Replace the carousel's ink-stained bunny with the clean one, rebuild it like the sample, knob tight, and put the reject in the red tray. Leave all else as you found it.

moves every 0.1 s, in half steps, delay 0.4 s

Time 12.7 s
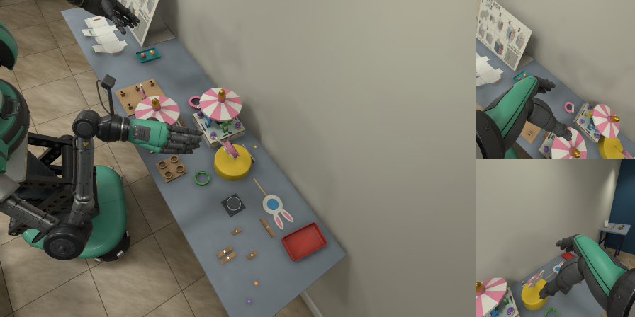C560 R479648352559564549580463452096t515488623i521606624m504606625r487607622l472604602e409692289 L424646454573562472489470405096t515512623i521394624m504394625r487393622l472396602e309604477

hold
B500497502
B499488508
B498477517
B498466525
B498458530
B498452534
B498450537
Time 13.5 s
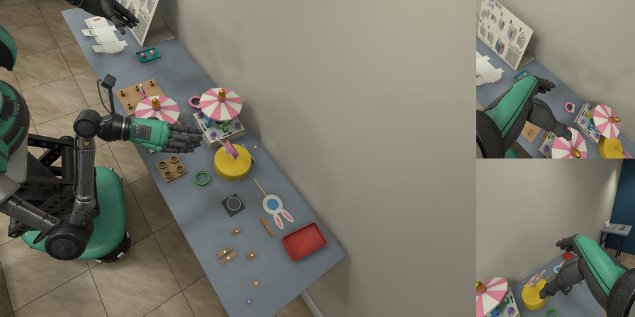C560 R479648353558564550581463454096t515488623i521606624m504606625r487607622l472604602e410692288 L423647454574562473490469405096t515512623i521394624m504394625r487393622l472396602e308604475

B498450538
B498452536
B498457531
B498465525
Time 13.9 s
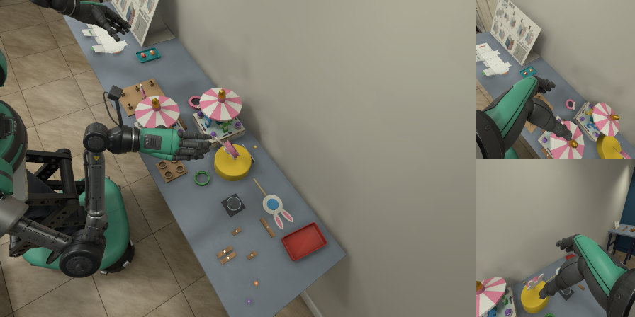C560 R485648347553564556585463462096t515488623i521606624m504606625r487607622l472604602e421692279 L420646443576562480499470405096t515512623i521394624m504394625r487393622l472396602e303604456

B499475519
B499486511
hold
hold
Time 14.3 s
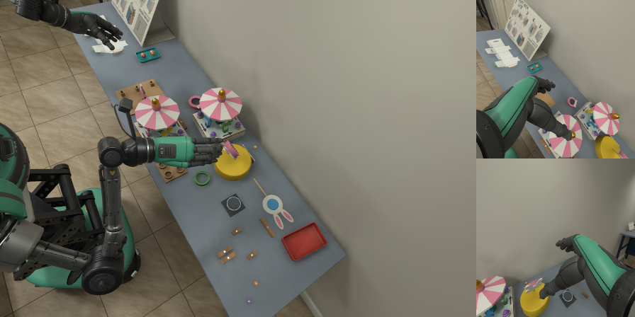C560 R492648344547564561588463471096t515488623i521606624m504606625r487607622l472604602e436692269 L417646432578562488509470405096t515512623i521394624m504394625r487393622l472396602e299604433

hold
hold
hold
hold
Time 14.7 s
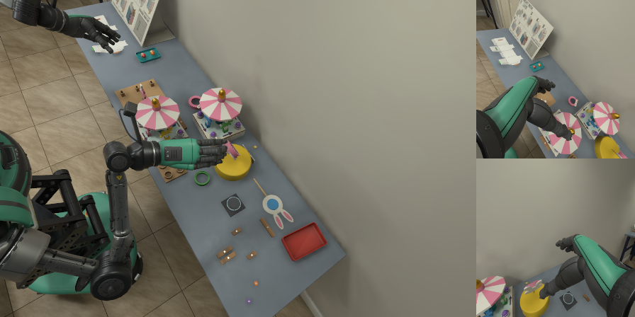C560 R494648344545564562589463473096t515488623i521606624m504606625r487607622l472604602e441692266 L416647430578562490512470405096t515512623i521394624m504394625r487393622l472396602e298604425

hold
hold
hold
hold
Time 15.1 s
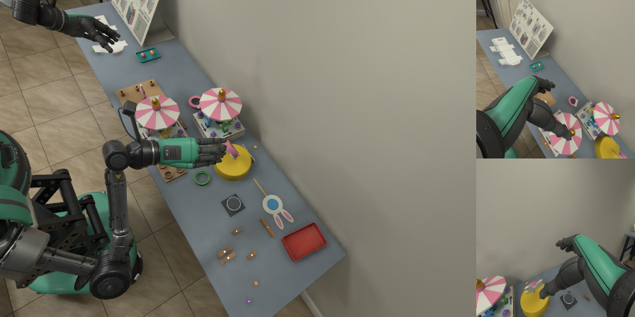C560 R494648344545564562589463473096t515488623i521606624m504606625r487607622l472604602e441692266 L416646430578562490512470405096t515512623i521394624m504394625r487393622l472396602e298604425

hold
Li501500500r500507501l500501501
Li502500500m501500500r500533498l502518507
Lm502500500r502561474l505549500
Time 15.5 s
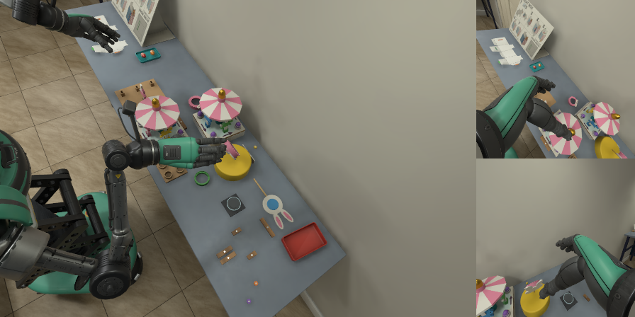C560 R493648344545564562589463473096t515488623i521606624m504606625r487607622l472604602e441692266 L416647430578562490512470405096t515512623i521394624m504394625r487393622l472396602e298604425

Li502500500r502554453l507562474
Lr504529453l505542454
Lr502506473l503514460
Lr500501491l500500481
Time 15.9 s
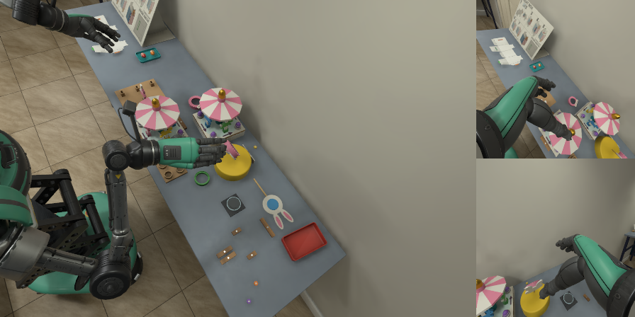C560 R494648344545564562589463473096t515488623i521606624m504606625r487607622l472604602e441692266 L416647430578562490512470405096t515512623i523395624m505394625r487417622l473408608e298604425

Lr500500495l501499494
Rm500499500
Ri498500500m500488501r500494501l500499500
Ri496500500m500457488r500467498l502482507
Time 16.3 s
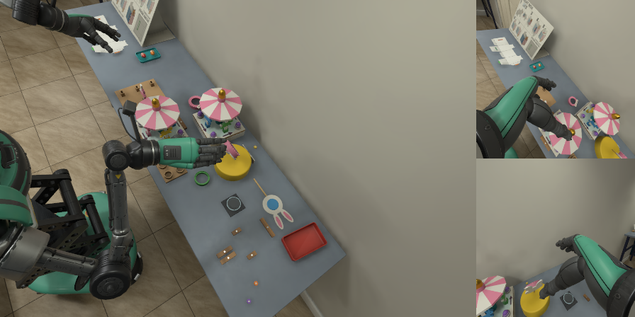C560 R494648344545564562589463473096t515488623i521606624m504606625r487607622l472604602e441692266 L416647430578562490512470405096t515512623i524395624m506394625r490460570l478461563e298604425

Ri495500500m502442464r502439474l505451500
Rm502458455r502446453l507438474
Ri498500500m502482466r504471452l505458454
Rr502494474l503487462
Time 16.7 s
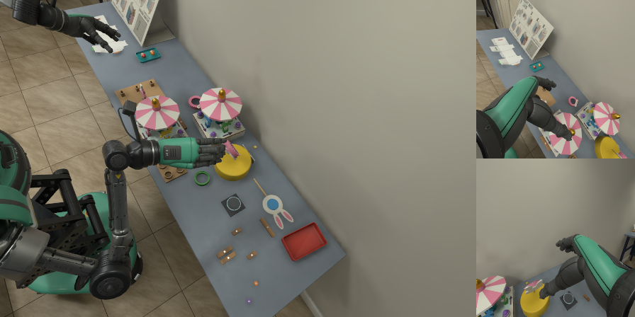C560 R494648344545564562589463473096t515488623i520606624m504598626r487602622l472603603e441692266 L416647430578562490512470405096t515512623i524395624m506394625r490460567l479461560e298604425

Rm500498493r500499492l501500483
Rr500500495l501500494
R501502498500498500500t500505501i500495501l500500496 Lt500495501i500508501m500505500
R500508496501494503500t500510502i500490502 Lt500490501i500514501m500511500
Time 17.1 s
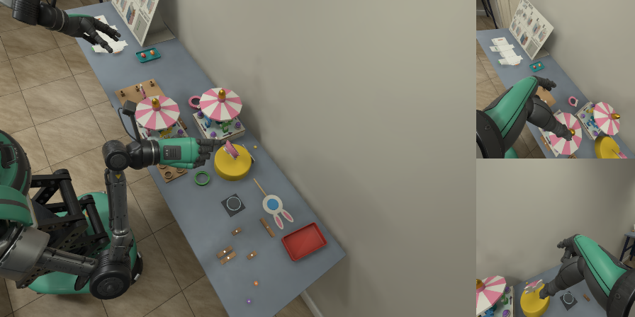C560 R494648344545564562589463473072t515488623i516605624m506545580r490540574l478538571e441692266 L416647430578562490512470405096t515512623i524395624m506394625r490460567l479461560e298604425

R500520491501488507500t500512501i500488501l500500499 Lt500489501i500514500m500512500
R502534485501480510500t500513500i500487500 Lt500487500i500511500m500512500
R501544478502474513500t500510500i500489500 Lt500488500i500512500m500512500
R502550476502470513500t500511500i500488500 Lt500488500i500513500m500512500
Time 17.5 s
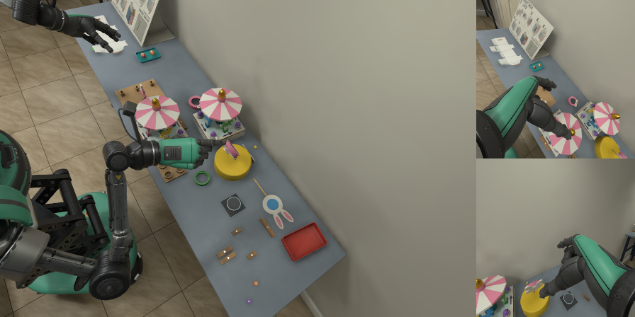C560 R494648344544564562589464474067t515491624i515602625m506543575r490540567l479539560e440692266 L416647430578562490512470405096t515509624i524400625m506397625r490460567l479461560e298604425

R502552476502468513500t500512500i500488500 Lt500488500i500505500m501512500
R502552476503468515500t500511500i500488500 Lt500496500i500504500m501505500
R502552476503470515500t500510500i500488500 Lt500497500m500505500
R504552477501470514500t500509500i500495500 Lt500497500
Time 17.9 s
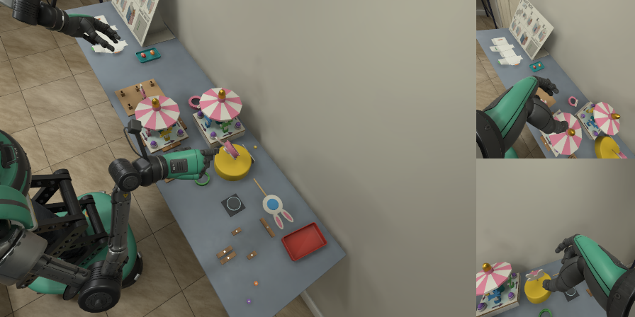C560 R493656341528567569595471489044t515506625i515586625m506543575r490540566l479539560e435696259 L416647430578562490512470405063t515493624i524417625m506413625r490460567l479461560e298604425

R504552477501468514500t500509500i500494500 Lt500491499i499504499m500505499r500499498l500500499
R501552478503468515500t500502499i500494499m500500499 Lt500499500i500501500m500501500r500500499
R501552478503468515500t501515496i502480495m500500497r500501498l500500498 Lt499500500i500499500
R503552479503468515500t500501500i500499500m500501500r500501500l501500500 Lt500502500
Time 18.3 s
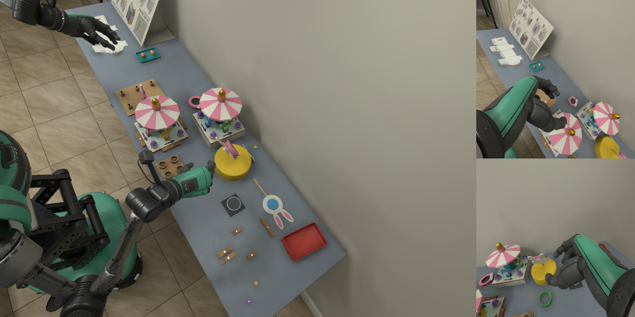C560 R493668336504567574598481511023t515519625i516571626m506543575r490540566l479539560e427700251 L416647430578562490512470405048t515486624i524423625m506422625r490460567l479461560e298604425

R503552479501470514500t501514497i501490497m500500499r500501498l500500499 Li500499500m500499500
R502552480501472514500t499496501i498509502m500500502r500500501l500500501
R502542485500476512500t499496501m500500501
R501528489501482507500
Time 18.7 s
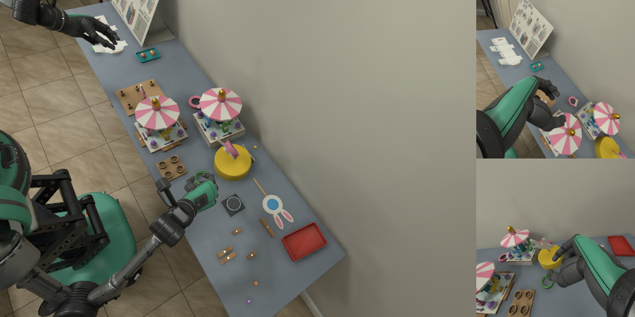C560 R492680331479565573593491534005t516531623i517557623m506543573r490540565l479539559e423701247 L416647430578562490512470405043t515482624i524424625m506424625r490460566l479461559e298604425

R499514493501490503500t500497501
hold
hold
hold
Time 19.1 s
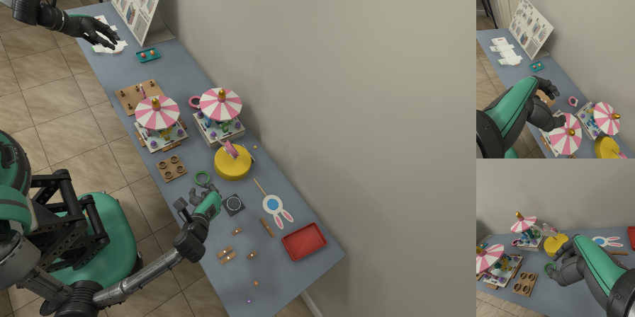C560 R492690327459561568585499552010t515529624i515564625m506544574r490540566l479539560e424700248 L416647430578562490512470405044t515483624i524424625m506424625r490460566l479461559e298604425

hold
L498500499495500497500
L499502497485498494500e491510504
L499504497476496489500e486514504
L500504496466494483500e483522506
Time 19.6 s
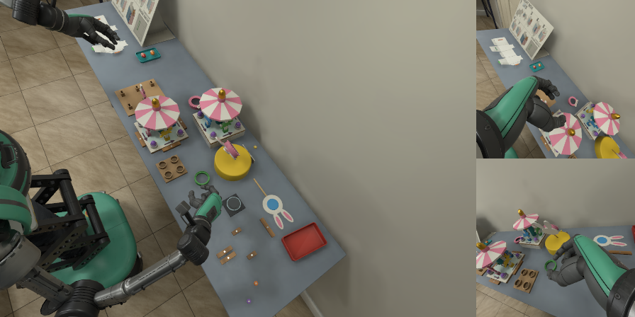C560 R492691326457560567584500555012t515527624i515566625m506544574r490540566l479539560e424700248 L416647430578562490512470405044t515483624i524424625m506424625r490460566l479461559e298604425

L503504490453492478500e477534512
L505498487442490472500e474542513
L509492484432490467500e473550515
L514484483420488462500e474560518
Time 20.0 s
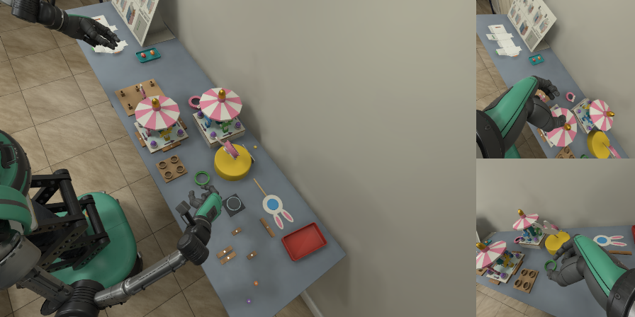C560 R492691326457560567584500555012t515527624i515566625m506544574r490540566l479539560e424700248 L416647430582555484512457411044t515483624i524424625m506424625r490460566l479461559e297606426

L519472483410488459500e478570522
L522462485402488454500e483578523
L525450491394486452500e494584524
L528446499386488455500e506590526
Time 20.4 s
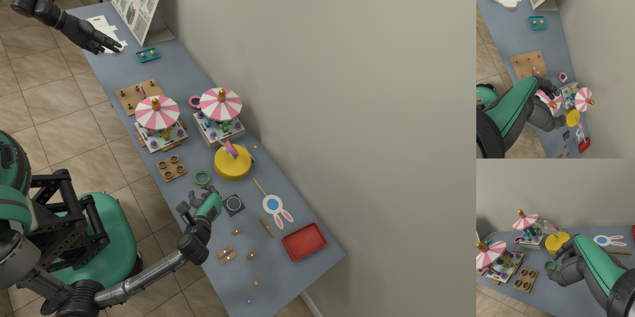C560 R492691326457560567584500554012t515527624i515566625m506544574r490540566l479539560e424700248 L418645426593524471503419441044t515483624i524424625m506424625r490460566l479461559e291615429

L532446509377488457500e521594528
L537454520371490460500e535594528
L545470523367492467500e550590526
L557492520363494479500e569582525
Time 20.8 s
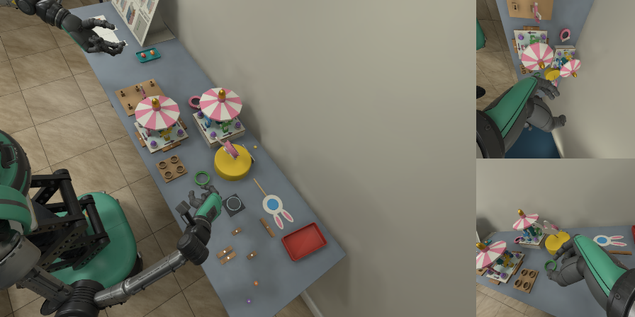C560 R492691326457560567584500554012t515527624i515566625m506544574r490540566l479539560e424700248 L423633424595472483474404514044t515483624i524424625m506424625r490460566l479461559e288631434

L571518508362498489500e584574522
L585546483366504503500
L595572461364506518500
L587568450366508524500
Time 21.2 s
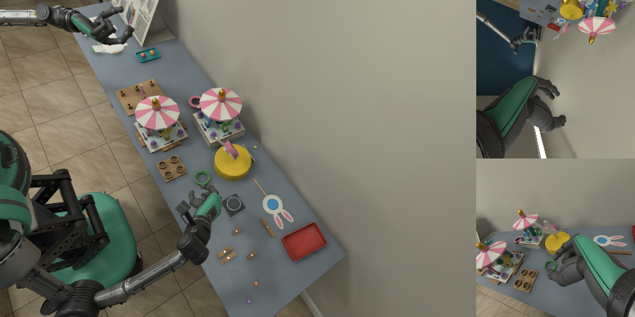C560 R492691326457560567584500554012t515527624i515566625m506544574r490540566l479539560e424700248 L431624431584456531452466581044t515483624i524424625m506424625r490460566l479461559e295651439

L571550455365510525500e588528499
L558536454362510526500e579518494
L550532443364508530500e577514490
L544542438379500540500e577504490
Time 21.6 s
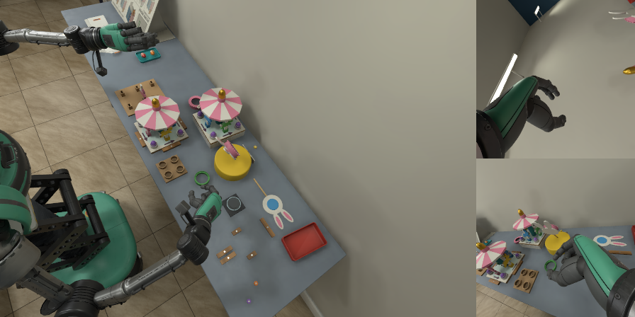C560 R492691326457560567584500554012t515527624i515566625m506544574r490540566l479539560e424700248 L450637427586508551452549573044t515483624i524424625m506424625r490460566l479461559e316664443

L530556450414488551500e566486493
L509564471453478556500e552470497
R500498500 L492564489476474555500e539462499
L479560497488474550500e535462499
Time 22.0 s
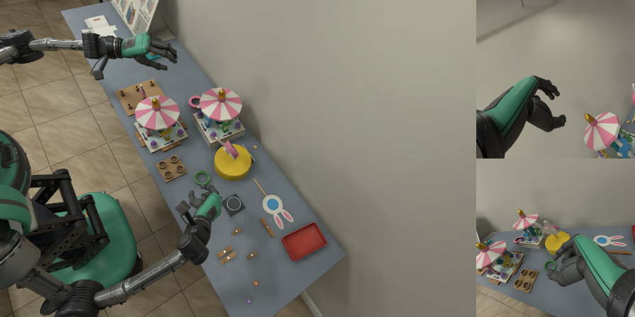C560 R492691326457560567584500554012t515527624i515566625m506544574r490540566l479539560e424700248 L462648414579561507438579504044t515483624i524424625m506424625r490460566l479461559e334669442

L472550501493474546500e530462499
L469542503496474544500e530464496
L468532505498476540500e525464496
L465526506501478535500e521468496
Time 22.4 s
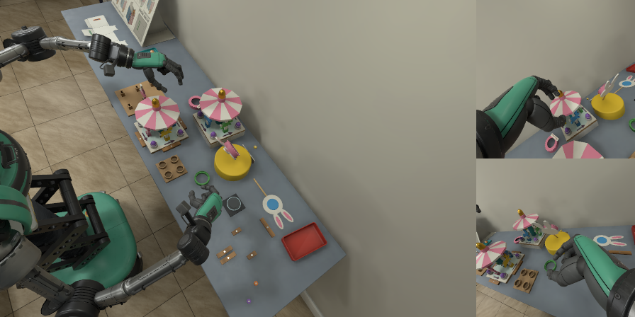C560 R492691326457560567584500554012t515527624i515566625m506544574r490540566l479539560e425700248 L462665408545589492415540467044t515483624i524424625m506424625r490460566l479461559e348662440

L465518506504480530500e519472495
L468512508504482525500e516476495
L474508506504486521500e514480496
L481506505503488515500e511484497
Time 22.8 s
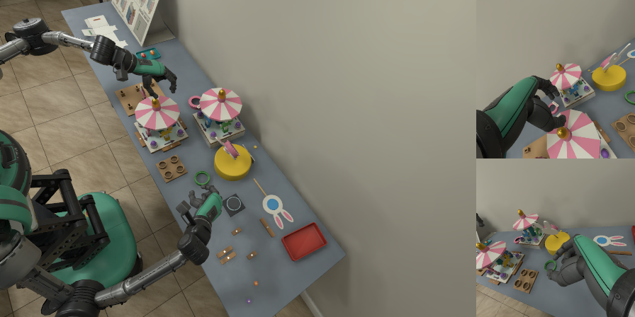C560 R492691326457560567584500554012t515527624i515566625m506544574r490540566l479539560e425700248 L455673408521598495414516452044t515483624i524424625m506424625r490460566l479461559e352657440

L486502504503492511500
L492500502502496505500
hold
hold
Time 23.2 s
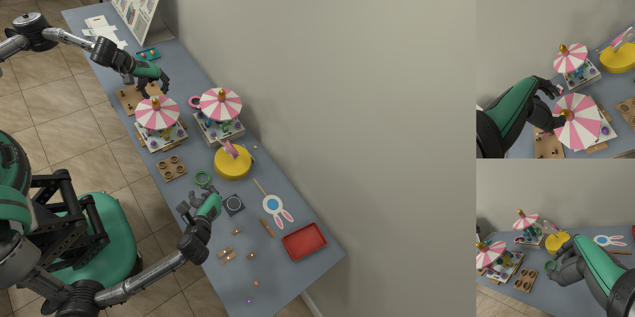C560 R492691326457560567584500554012t515527624i515566625m506544574r490540566l479539560e424700248 L448676410504600499419503441044t515483624i524424625m506424625r490460566l479461559e355651439

L500504500500504500500t500499500i500501500m500501500
L499512502500510500500t500498500
L498522503500516500500t500490499i500504500m500505499r500499499l500500499
L497530505500524500500t500498500i500501500m500501500r500499500l500500501
L495536504500528500500t500491499i500505499m500505499r500500499l500500499
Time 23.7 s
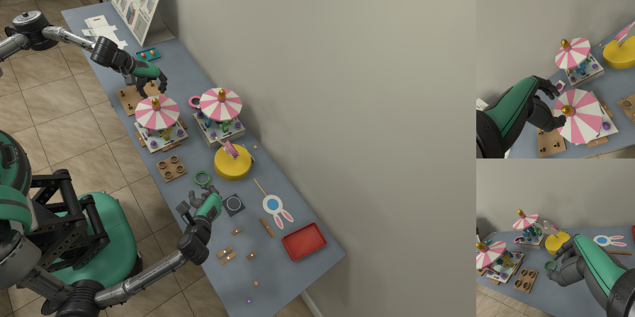C560 R492691326457560567584500554012t515527624i515566625m506544574r490540566l479539560e425700248 L446676411500600500421500439044t515483624i524424625m506424625r490460566l479461559e356650439

L495536504500530500500t500501501i500502500m500502501r500500501l500500501
L498536503500530500500t500498500i500502500m500502500r499500500
L499532502500530500500t500503501r500500501
L500526500500524500500
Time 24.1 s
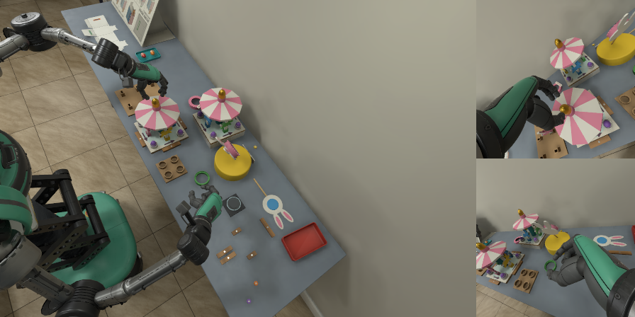C560 R492691326457560567584500554012t515527624i515566625m506544574r490540566l479539560e425700248 L446681411500600500414500449035t515477624i524426625m506427625r490460565l479461559e352653440

L500516500498522499500
L500510500497546501500
L500502500499576502500e482498504
L499500502500590500500
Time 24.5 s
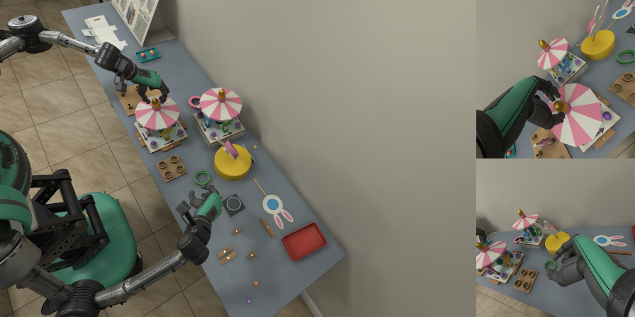C560 R492691326457560567584500554012t515527624i515566625m506544574r490540566l479539560e425700248 L445689412500600501405500470032t515476624i524429625m506429625r490460566l479461560e347656442

L499498502498594499500
L500500500497594501500
L501498498498588499500t500496500i500502501m500502501
L501500498498554499500t500494500i500507501m500507501
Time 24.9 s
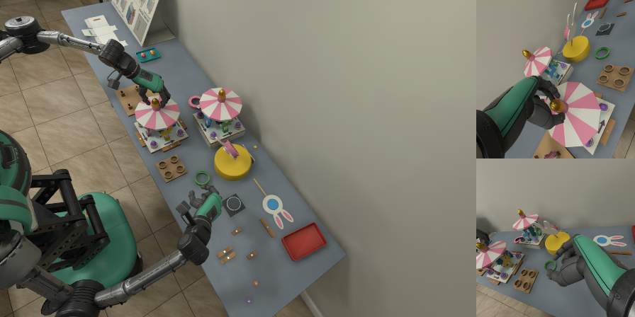C560 R492691326457560567584500554012t515527624i515566625m506544574r490540566l479539560e424700248 L446691412499600501401499514033t515477625i524429625m506429625r490460566l479461560e344657442

Li500511500m500510500
L497498501503498499500t500498500i500507500m500506500
Lt500497499i500502499m500501499
L500500500500496500500t501489497i499504498m500504497r500500498l500500498
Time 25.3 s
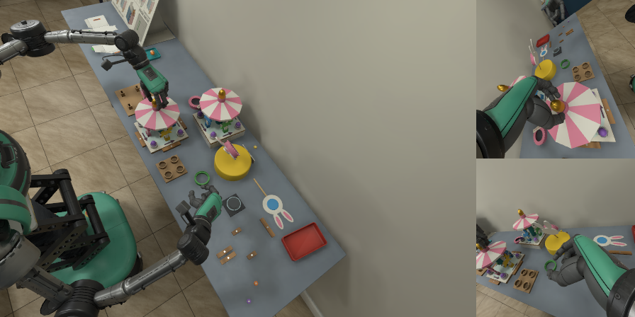C560 R492691326457560567584500554012t515527624i515566625m506544574r490540566l479539560e424700248 L446691412499600500426500567032t515476625i524429625m506429625r490460566l479461560e349659440

L500500500500488500500t502481494i499508497m500509496r500500497
L500498500500452500500t501481494i499508497m499509496l501500497
L500498500500414500500t501485496i499506498m499508497r500500497
L498498499501400498500r500500497l501499497e464480515
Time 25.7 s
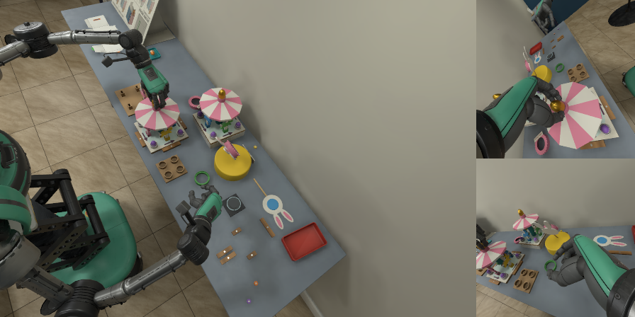C560 R492691326457560567584500554012t515527624i515566625m506544574r490540566l479539560e424700248 L446691412500600500431500572022t515473625i524437626m506435626r490460566l479461560e350660440

L498496499501398498500t502483495i498508498m500510497r500500497
L500496500500398500500t502480493i498509497m500511495r500500497l500500498
L500496500500396500500i498510497m500512495r500500497l500500498
L500496500503394499500t502480493l500500498
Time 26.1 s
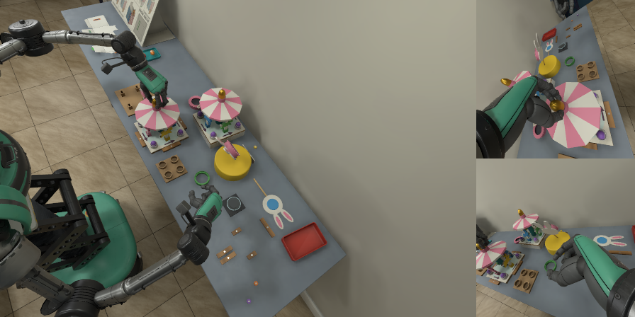C560 R492691326457560567584500554012t515527624i515566625m506544574r490540566l479539560e424700248 L446691412499600500410499544019t515470624i524438625m506436625r490460563l479461557e345659442

L500496500503392499500r500499498l500499498e572492474
L500496500502392501500
L498496499502394501500e586486456
L499496497502394501500r499499499l500499499e584458453
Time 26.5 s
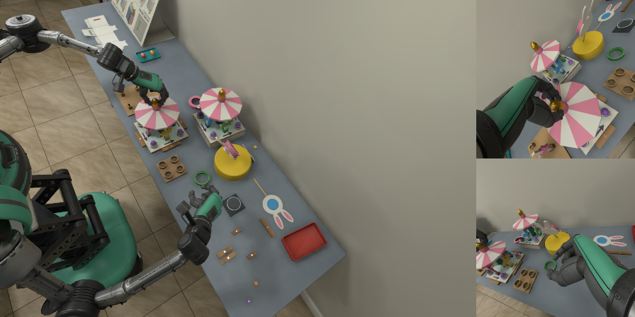C560 R492691326457560567584500554012t515527624i515566625m506544574r490540566l479539560e425700248 L446691412500600499405499469018t515470624i523438625m506436625r491460559l479460554e347656442

L498496499502398501500t501484495i499508497m499509496e575438452
L498494499502436501500t500494499i500503499m500504499r500500499e543450469
Lt500501500i500499500m500499500r501501501l500501501
L497496501500500500500t500501500e501482498
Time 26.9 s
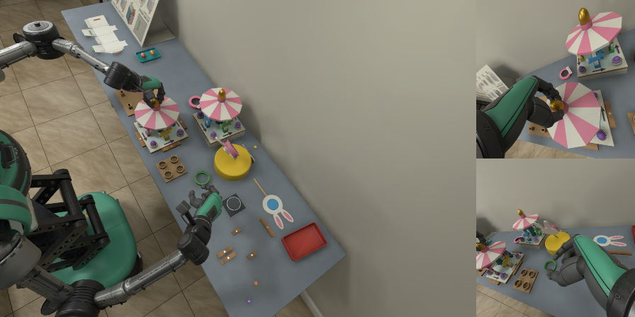C560 R492691326457560567584500554012t515527624i515566625m506544574r490540566l479539560e424700248 L446691412500600499456500410019t515470624i523438625m507436625r491459557l479459552e363655435

L497498501500508500500t500501500i499498500m500499500e496476503
L498496499500544500500t500502500i500498500m500498500e470462520
L500500500499584502500t500504500i500494500m500495500r500500501
L497500501497602501500t500505500i500494500m500495500r499501502l500500502
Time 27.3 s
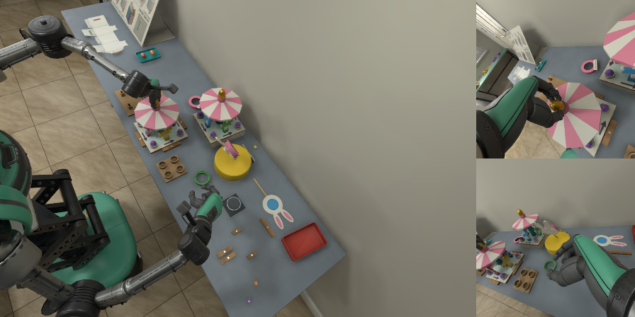C560 R492691326457560567584500554012t515527624i515566625m506544574r490540566l479539560e425700248 L446691412500600500503500400021t515471624i524437625m506435626r490459557l478459551e372646428

L497502501497606501500r499499505l501502503
L497500501498606499500r499500504l501501505
L500500500498606499500r500501503
L500500500498604499500r500501503l500500503e432510524
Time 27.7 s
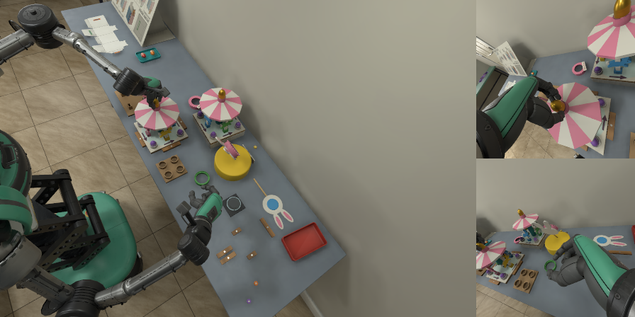C560 R492691326457560567584500554012t515527624i515566625m506544574r490540566l479539560e424700248 L446691412500600500471500404027t516474624i524433625m506432626r491460558l478459552e366640432

L500500500498602499500r500500502
L499498502498598499500l500500502
L501498503498596499500r500499501
L501500503498594499500
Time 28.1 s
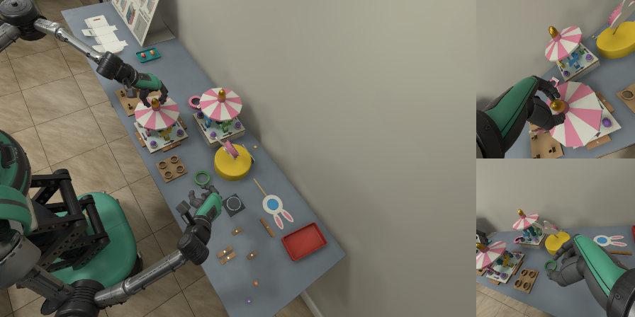C560 R492691326457560567584500554012t515527624i515566625m506544574r490540566l479539560e424700248 L445691412499600500411499454034t515478624i523429625m506428626r490460563l479461557e349643441

L502500501497594501500r500500501
L501500498497598501500
L501502498498602499500e572516474
L500502500500604500500
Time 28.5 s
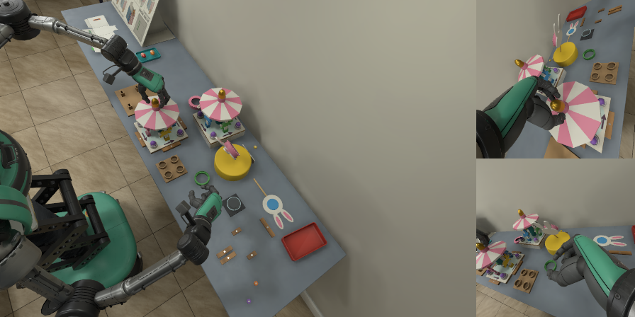C560 R492691326457560567584500554012t515527624i515566625m506544574r490540566l479539560e425700248 L445691412499600501406499535034t515478624i523429625m506428626r490460565l479461560e344647443

L500498500500606500500
L499500497499608502500e601486437
L499500497501606503500
L500496500502590501500
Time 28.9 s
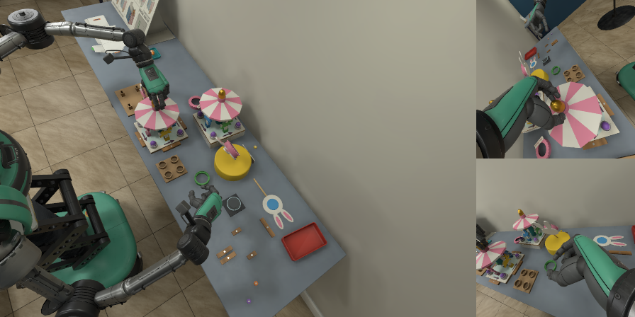C560 R492691326457560567584500554012t515527624i515566625m506544574r490540566l479539560e425700248 L446691412500600500446500584034t515478624i523429625m506428626r490460566l479461560e353651440

L498498499502550501500
L499498502
hold
hold
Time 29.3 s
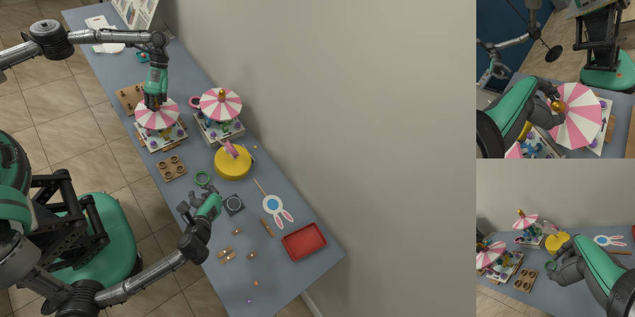C560 R492691326457560567584500554012t515527624i515566625m506544574r490540566l479539560e425700248 L446691412500600499531501595034t515478624i523429625m506428626r490460566l479461560e378648423

hold
L500500500500498500500t499498500i500501500m500503500
L499500502500496500500t500493500i500507500m500508500
L499500502500494500500t500489500i500511500m500506500
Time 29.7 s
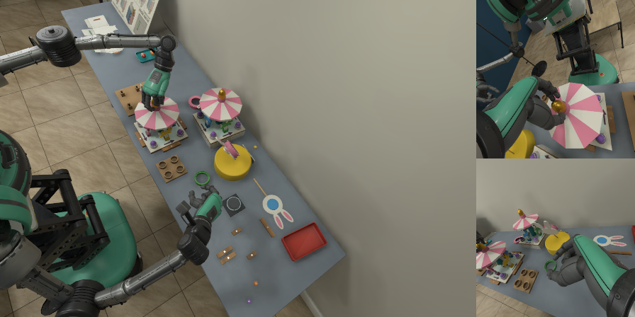C560 R492691326457560567584500554012t515527624i515566625m506544574r490540566l479539560e425700248 L446691412500600500543500590034t515478624i523429625m506428626r490460566l479461560e379648421

L499500502500488500500t500496500i500505500m500506499
L500500500501454498500t500501500i500503500m500505500e461500540
L502500501501416498500t501492497i500504498m500505498r500500499l500500499
L498500503500396500500t502482495i499508497m499506497r500500497l500500497
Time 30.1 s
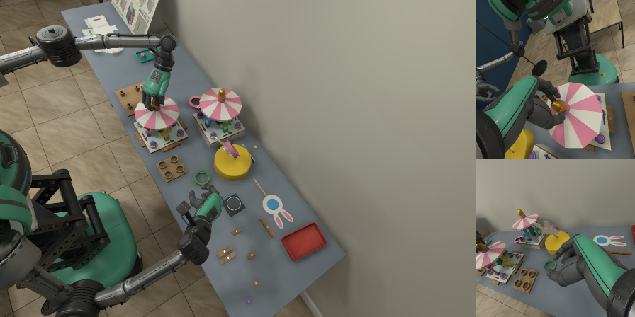C560 R492691326457560567584500554012t515527624i515566625m506544574r490540566l479539560e425700248 L446691412500600500542500591029t515475624i523431625m506432626r490460566l479461560e379648422

L498500503500392500500t503476492i498511496m499509495l501500497e396504563
L497498501499392497500r500500497
L497498501500394496500t504479493i498512496m500510496r500500497l501499498
L498498499499398497500l501500498e425476527
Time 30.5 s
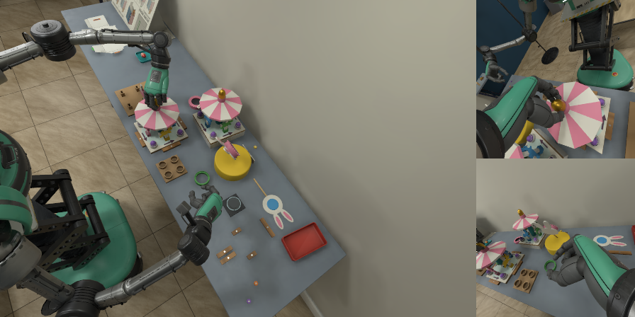C560 R492691326457560567584500554012t515527624i515566625m506544574r490540566l479539560e425700248 L446691412500600501509499600021t515473624i524436626m507437626r490460566l479461560e371649429

L498498499501402498500r500500497l500500498
L498498499501404498500l500500498
L498498499501406498500r500499497l500500498
L499498497501404498500e504484497
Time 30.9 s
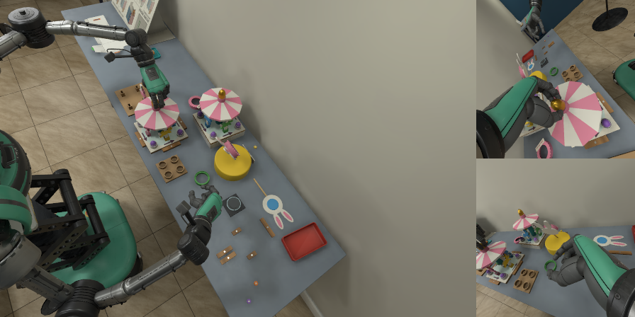C560 R492691326457560567584500554012t515527624i515566625m506544574r490540566l479539560e424700248 L446691412499600501428499569019t514470624i524436625m506437625r490460561l479460556e347647442

L499496497501398498500l500499498
L502496497501394498500
L502496497503394499500r499499499
L502496497503394499500
